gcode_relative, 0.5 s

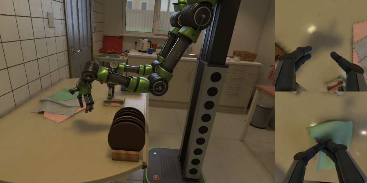R 544 -27 826, 0 11 -99, 0 -99 -11, 0, tips 0 -1 145, 12 1 146, -12 2 147. L 618 299 903, 0 0 -100, 77 -64 0, 50, tips 0 34 145, 12 -33 147, -12 -33 147. Base. Camera 305 1119 1342, 3 -93 -36, -100 -6 6

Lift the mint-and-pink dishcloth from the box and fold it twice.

T1 G91 G1 X-0.9 Y-18.5 Z44.6 A-1.3 B-0.3 C0.0 S0.3
T2 G91 G1 X0.0 Y0.0 Z0.0 A0.0 B0.0 C0.0 S49.9
